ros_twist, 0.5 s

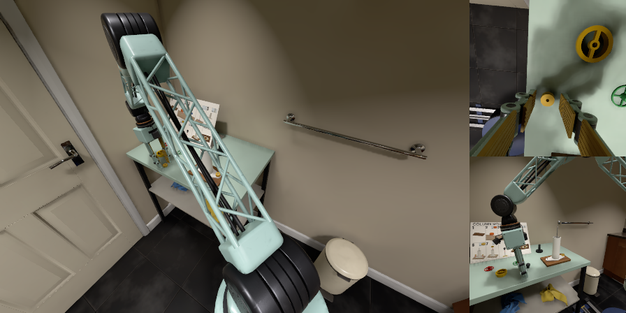R 810 -327 36, -21 1 -98, -3 -100 0, 48. Camera 26 137 740, 41 -66 -63, -85 -53 0

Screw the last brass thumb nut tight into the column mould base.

twist: {linear: {x: 0.001, y: -0.001, z: -0.010}, angular: {x: -0.01, y: 0.00, z: 0.00}}
gripper: {position: 0.008}
